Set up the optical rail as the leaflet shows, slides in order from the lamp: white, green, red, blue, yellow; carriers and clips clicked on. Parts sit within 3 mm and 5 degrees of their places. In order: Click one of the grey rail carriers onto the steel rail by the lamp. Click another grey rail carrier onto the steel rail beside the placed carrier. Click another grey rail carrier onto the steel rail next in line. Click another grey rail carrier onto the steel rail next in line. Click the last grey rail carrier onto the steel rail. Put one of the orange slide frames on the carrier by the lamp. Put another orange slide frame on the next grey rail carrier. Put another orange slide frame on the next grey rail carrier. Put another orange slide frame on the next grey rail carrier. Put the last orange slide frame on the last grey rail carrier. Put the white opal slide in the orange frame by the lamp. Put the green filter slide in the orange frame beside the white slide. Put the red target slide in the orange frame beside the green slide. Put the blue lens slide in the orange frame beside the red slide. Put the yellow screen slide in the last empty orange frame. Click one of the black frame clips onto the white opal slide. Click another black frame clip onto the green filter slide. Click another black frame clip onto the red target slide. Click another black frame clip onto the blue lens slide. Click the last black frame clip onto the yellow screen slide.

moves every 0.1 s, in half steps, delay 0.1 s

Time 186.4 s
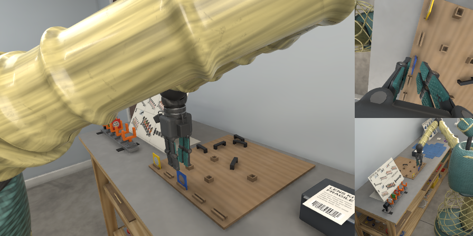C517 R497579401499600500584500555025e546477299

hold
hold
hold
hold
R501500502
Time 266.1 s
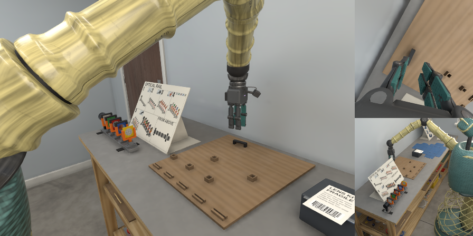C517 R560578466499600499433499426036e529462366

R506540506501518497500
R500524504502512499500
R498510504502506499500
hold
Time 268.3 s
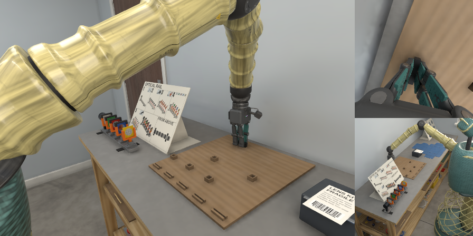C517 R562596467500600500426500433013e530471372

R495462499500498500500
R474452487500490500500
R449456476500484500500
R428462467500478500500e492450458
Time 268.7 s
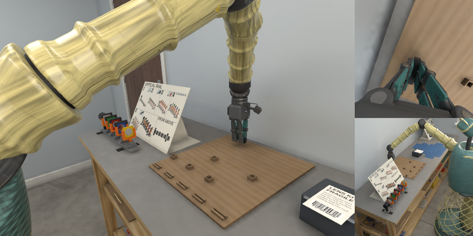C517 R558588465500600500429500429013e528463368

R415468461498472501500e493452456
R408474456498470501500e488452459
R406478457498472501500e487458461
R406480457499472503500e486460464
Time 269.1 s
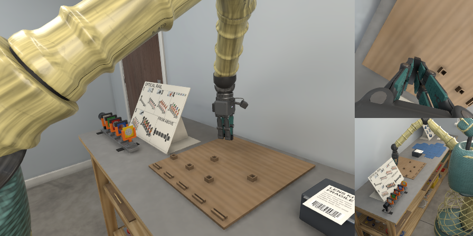C517 R539582456501600500445501416013e526452359

R406482457499472503500e487462468
R403482459498472501500e485466474
R402482466498472501500e483470482
R401482476498470501500e481472490
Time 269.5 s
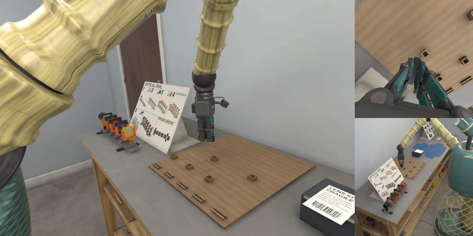C517 R518578447501600500465500406013e522444353

R400480486499470503500e478474501
R399480500499472503500e476478514
R400480513498472501500e474482526
R402482526498472501500e473488538
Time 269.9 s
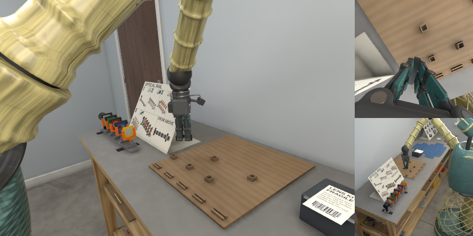C517 R496574445500600500486500401013e516438356

R404482538501472502500e471492546
R409482550501472502500e471498554
R415482557501472502500e473506557
R419484564501470502500e473510561
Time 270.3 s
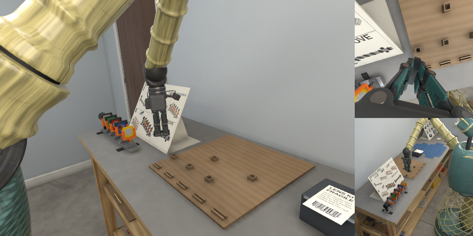C517 R476570453501600500508500400013e509437368

R421484568501470502500e469512563
R421484568501472502500e468514564
R424486569500472500500e467516563
R426488565500472500500e467520560
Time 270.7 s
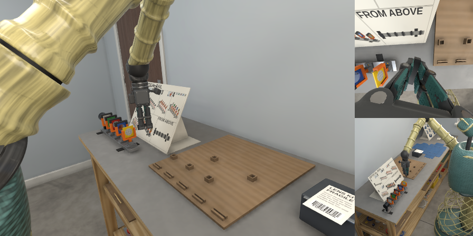C517 R459566468500600499530499405013e501440382

R431492560501472502500e470520556
R442496551501472502500e477520548
R457500538503472501500e484520537
R472504523503478501500e492516523
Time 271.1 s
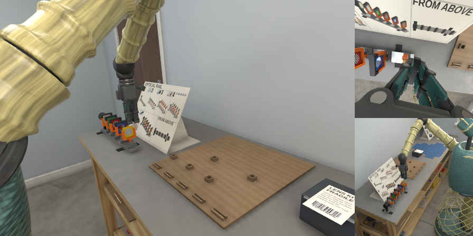C517 R445565480500600499550499413013e496445393

R485504513501486502500
R494506506
hold
R502502499
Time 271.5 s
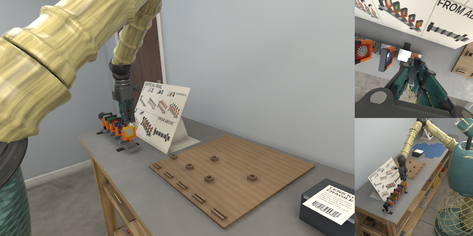C517 R442566483500600500558500418013e495446395

hold
hold
hold
R496504498498498504500
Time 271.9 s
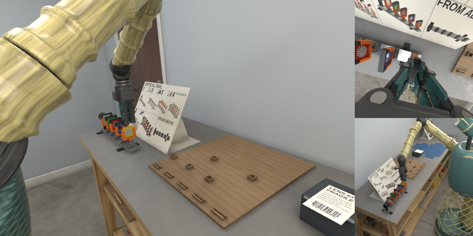C517 R442566483500600500557500418013e495446395

R495508496493498508500
R498512497493500511500
R500512500493500511500
R498508501
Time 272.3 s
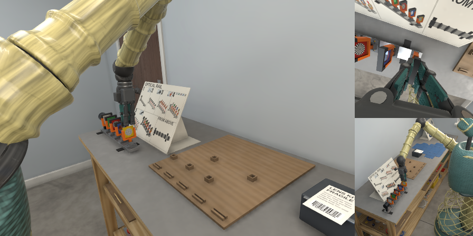C517 R441568483493600495558500419013e500452396

R497506499
R496504498
R495502496
R496502498502500496500
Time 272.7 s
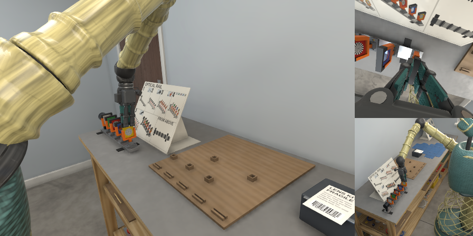C517 R441569482492600494558500419013e500452396

R497502499506500490500
R496502498507500489500e478478501
R497504499507500489500
R500506500
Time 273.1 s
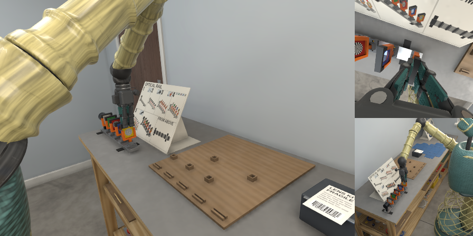C517 R440570482499600499558500419013e495448397

R500506500
hold
hold
hold
R500506500
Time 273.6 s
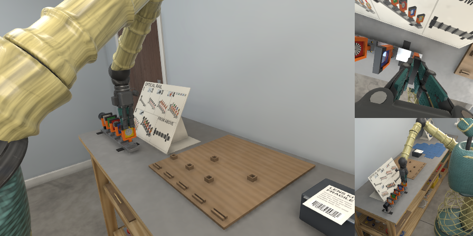C517 R440571482500600499558500419013e494448397

R500512500
R500516500
R500516500
R499518498
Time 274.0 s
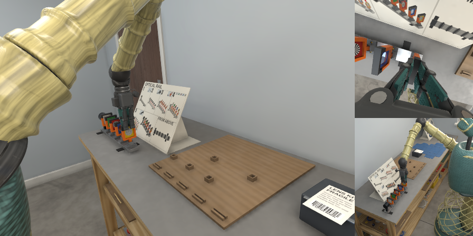C517 R440572482500600500558500419013e494448398

hold
hold
R499508498
R500502500500500500517e506506499
R500500500e506506499
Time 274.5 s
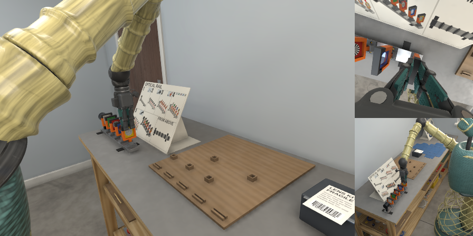C517 R440572482501600500558500419014e494448398

hold
R499496498
hold
hold
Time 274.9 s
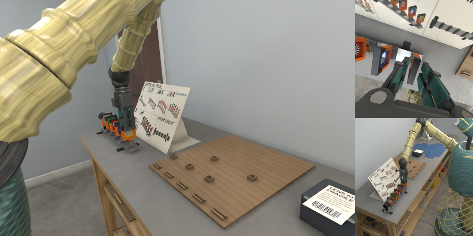C517 R440572482501600500558500419031e494448398

hold
R500482500
R500462500500500500540
R500440500500500500540
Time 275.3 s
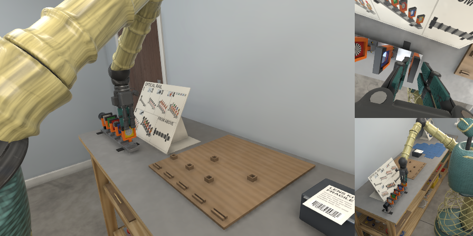C517 R441568482501600500558500419037e494446396

R500426500500500500540e504474470
R500416500500500500531e506474467
R500412500e502472467
R500422500e499474473
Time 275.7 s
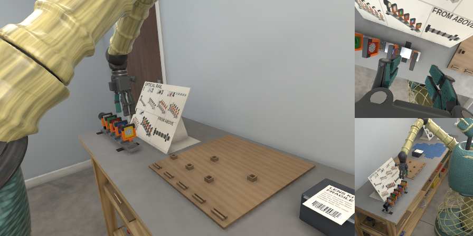C517 R441550482500600501558500419071e495440389

R498438501e498480480
R499460503e498488488
R501476502e498494492
R500488500
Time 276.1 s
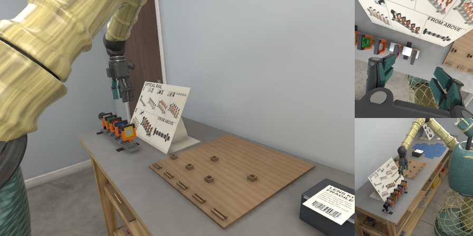C517 R441540482500600500558500419090e494436385

hold
hold
hold
hold
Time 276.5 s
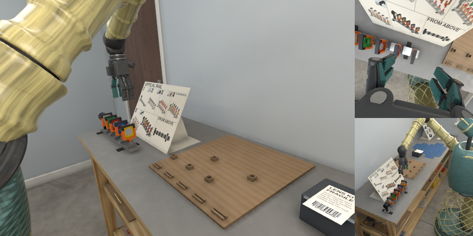C517 R441540482500600500558500419090e494436385

hold
hold
hold
hold
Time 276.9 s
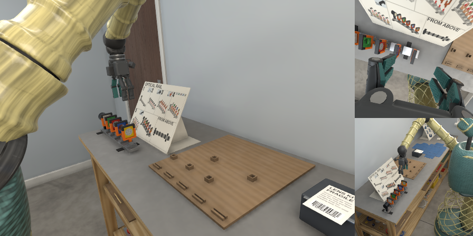C517 R441540482500600500558500419090e494436385

hold
